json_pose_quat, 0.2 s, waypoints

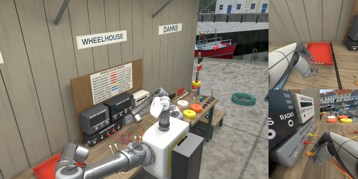R 710 -471 68, 64 -1 -77, -2 -100 0, 2, tips 16 37 134, 17 61 134, 7 49 67, -11 46 60. L 490 356 252, 18 -38 -91, -90 -43 1, 16, tips 15 -28 134, 16 -74 136, 6 -47 80, -11 -43 71. Base. Camera -448 836 1168, 61 -69 -38, -76 -65 -3
{"right": {"position": [0.710, -0.471, 0.068], "rotation": [0.003, 0.940, -0.007, 0.340], "gripper": 0.002, "thumb": [0.016, 0.037, 0.134], "index": [0.017, 0.061, 0.134], "middle": [0.007, 0.049, 0.067], "ring": [-0.011, 0.046, 0.060]}, "left": {"position": [0.490, 0.356, 0.252], "rotation": [0.117, 0.827, -0.520, 0.181], "gripper": 0.016, "thumb": [0.015, -0.028, 0.134], "index": [0.016, -0.074, 0.136], "middle": [0.006, -0.047, 0.080], "ring": [-0.011, -0.043, 0.071]}, "base": [0.000, 0.000, 0.000]}

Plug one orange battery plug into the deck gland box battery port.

{"right": {"position": [0.734, -0.470, 0.051], "rotation": [0.002, 0.939, -0.006, 0.343], "gripper": 0.000, "thumb": [0.020, 0.075, 0.115], "index": [0.026, 0.025, 0.113], "middle": [0.007, 0.049, 0.068]}, "left": {"rotation": [0.118, 0.826, -0.520, 0.182], "index": [0.016, -0.074, 0.135]}}
